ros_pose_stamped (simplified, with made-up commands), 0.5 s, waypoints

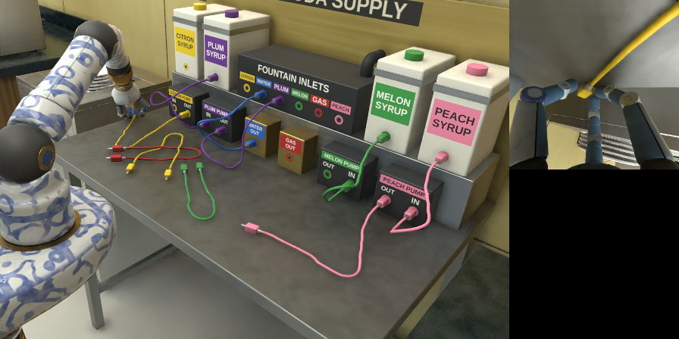R 610 475 20, 36 38 -85, -67 74 4, 21, tips 0 -36 146, 9 5 147, -8 5 146. Base. Camera -230 -817 648, 66 57 -49, 67 -74 4
pose: {position: {x: 0.6103, y: 0.4753, z: 0.0196}, orientation: {x: -0.341, y: 0.900, z: 0.116, w: 0.245}}
gripper: {position: 0.0209}
thumb: {thumb_x: 0.0000, thumb_y: -0.0357, thumb_z: 0.1460}
index: {index_x: 0.0090, index_y: 0.0047, index_z: 0.1465}
middle: {middle_x: -0.0081, middle_y: 0.0049, middle_z: 0.1464}
base: {forward: 0.0000, left: 0.0000, turn_left: 0.000}

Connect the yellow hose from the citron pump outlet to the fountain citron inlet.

pose: {position: {x: 0.6091, y: 0.4735, z: 0.0184}, orientation: {x: -0.341, y: 0.900, z: 0.116, w: 0.246}}
gripper: {position: 0.0123}
thumb: {thumb_x: 0.0000, thumb_y: -0.0318, thumb_z: 0.1460}
index: {index_x: 0.0050, index_y: 0.0027, index_z: 0.1465}
middle: {middle_x: -0.0041, middle_y: 0.0029, middle_z: 0.1463}
base: {forward: 0.0002, left: 0.0000, turn_left: 0.000}
